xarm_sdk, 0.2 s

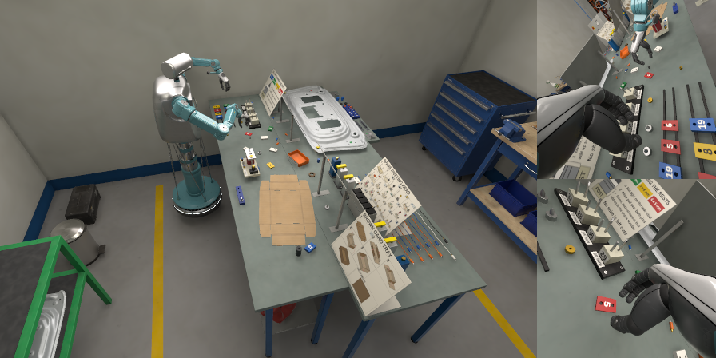R 494 -52 104, -2 0 -100, 91 42 -2, 35, tips 15 22 124, 24 72 125, 6 72 125. L 410 335 243, 0 -1 -100, -62 78 -1, 28, tips 15 -25 125, 24 -68 126, 6 -68 125. Base. Camera 167 -2107 1466, 18 70 -69, 97 -25 0
right.set_servo_cartesian([493.6, -51.9, 104.0, -179.1, -0.2, 114.6])
right.set_gripper_position(307)
right.move_thumb(15.2, 21.9, 124.2)
right.move_index(23.8, 71.5, 125.5)
right.move_middle(6.2, 71.6, 124.9)
left.set_servo_cartesian([409.6, 335.0, 243.1, -179.3, -0.4, -141.5])
left.set_gripper_position(245)
left.move_thumb(15.3, -25.3, 124.6)
left.move_index(23.9, -67.9, 125.5)
left.move_middle(6.4, -68.1, 125.0)
base.move(0.0, 0.0, 0.0)

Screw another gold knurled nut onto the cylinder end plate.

right.set_servo_cartesian([496.6, 3.2, 92.0, -179.8, -0.2, 120.6])
right.set_gripper_position(306)
right.move_thumb(15.4, 21.7, 124.2)
right.move_index(23.7, 71.3, 125.5)
right.move_middle(6.0, 71.1, 124.9)
left.set_servo_cartesian([409.5, 335.1, 242.9, -179.2, -0.4, -141.5])
left.set_gripper_position(242)
left.move_thumb(15.4, -25.4, 124.6)
left.move_index(24.1, -67.5, 125.7)
left.move_middle(6.4, -68.1, 124.8)
base.move(0.0, -0.1, 0.0)
